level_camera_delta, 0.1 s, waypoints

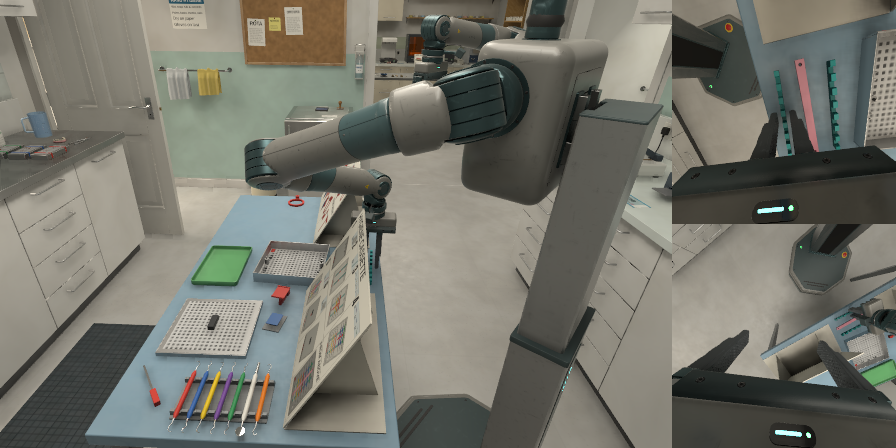R 297 277 1302, 0 100 0, -67 0 -74, 128. L 115 659 1013, 0 100 0, -99 0 10, 22. Base. Camera 682, 0 46 89, 100 -1 0

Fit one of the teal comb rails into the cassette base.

R500500500 L500502500500500500500 B500500499
